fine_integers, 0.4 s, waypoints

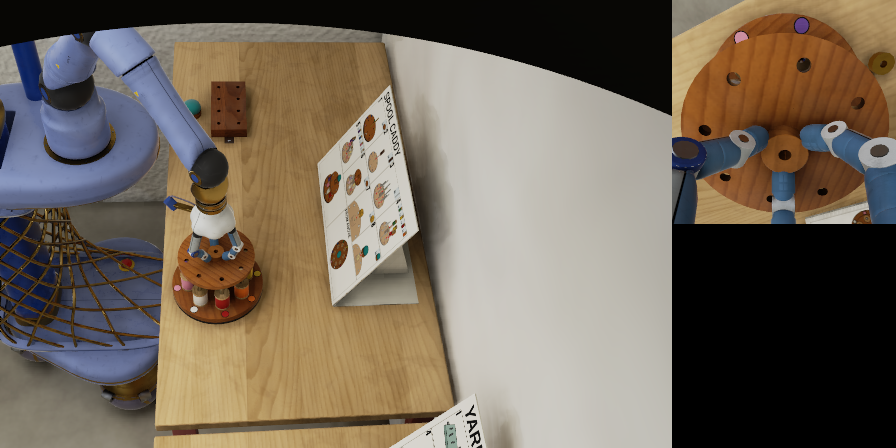R 378 -325 131, 1 -2 -100, 78 62 0, 27, tips 0 -21 146, 19 11 146, -19 11 146. Base. Camera 464 -1356 1512, 10 62 -78, 100 -6 7
37798,-32519,13090,13588,28104,-115,2743,0,-2101,14584,1932,1072,14593,-1932,1062,14631,0,0,0

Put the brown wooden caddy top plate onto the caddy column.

37806,-32535,11982,13588,28096,-114,1265,0,-934,14082,350,195,13821,-250,184,13836,1,-1,0
